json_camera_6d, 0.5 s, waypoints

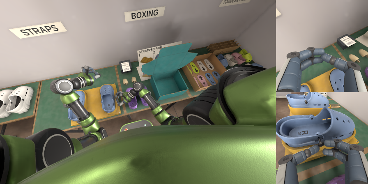R -185 56 783, -85 12 51, 2 -97 24, 8, tips 0 -14 129, 12 13 131, -12 8 130. L -306 -149 622, -7 -64 76, 91 27 31, 0, tips 0 6 128, 12 -3 130, -12 -3 130. Base. Camera 1620, 0 -40 -92
{"right": {"position": [-0.185, 0.056, 0.783], "rotation": [-0.527, -0.216, -0.822, 0.016, -0.970, 0.244], "gripper": 0.008, "thumb": [0.000, -0.014, 0.129], "index": [0.012, 0.013, 0.131], "middle": [-0.012, 0.008, 0.130]}, "left": {"position": [-0.306, -0.149, 0.622], "rotation": [0.409, -0.715, -0.567, 0.910, 0.272, 0.313], "gripper": 0.000, "thumb": [0.000, 0.006, 0.128], "index": [0.012, -0.003, 0.130], "middle": [-0.012, -0.003, 0.130]}, "base": [0.000, 0.000, 0.000]}

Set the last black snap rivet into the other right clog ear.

{"right": {"position": [-0.193, 0.058, 0.783], "rotation": [-0.525, -0.218, -0.823, 0.017, -0.969, 0.246], "gripper": 0.006, "thumb": [0.000, -0.013, 0.128], "index": [0.012, 0.012, 0.130], "middle": [-0.012, 0.008, 0.130]}, "left": {"position": [-0.306, -0.149, 0.622], "rotation": [0.408, -0.715, -0.567, 0.910, 0.272, 0.313], "gripper": 0.000, "thumb": [0.000, 0.006, 0.128], "index": [0.012, -0.003, 0.130], "middle": [-0.012, -0.003, 0.129]}, "base": [0.000, 0.000, 0.000]}
